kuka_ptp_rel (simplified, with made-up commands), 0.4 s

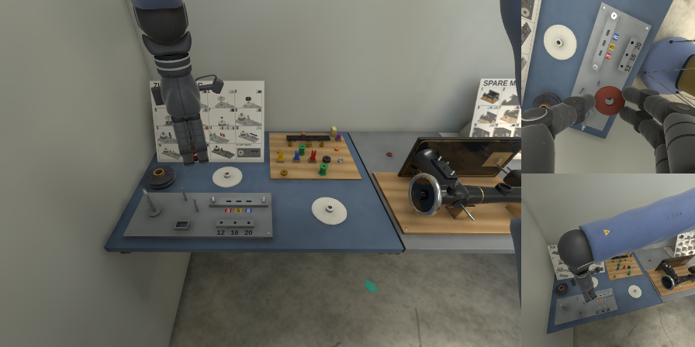R joints 128 12 -104 113 -69 32 0, 588 105 266, 0 0 -100, -97 -23 0, 34, tips 0 -29 177, 15 28 178, -15 27 178. Torso joints 554. Base. Head -5 43. Camera 138 -10 595, 73 -6 -68, -9 -100 0

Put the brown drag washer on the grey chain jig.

PTP_REL {A1 -3.10, A2 -9.33, A3 -0.26, A4 -8.02, A5 1.04, A6 -1.62, A7 6.06}
GRIP(19.5)
